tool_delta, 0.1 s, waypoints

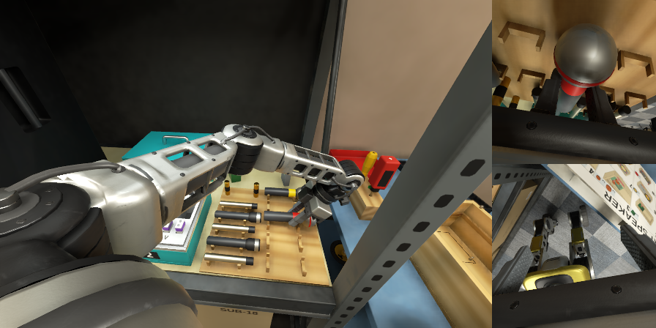R 276 179 -17, 0 100 0, 73 0 -68, 110. L 145 474 380, -52 85 6, -10 1 -99, 30. Base. Head 43 35. Camera 1345, 0 58 81, 100 0 0

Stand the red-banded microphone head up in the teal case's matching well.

R499500500500500500500 L490500484499499501490 B501500500
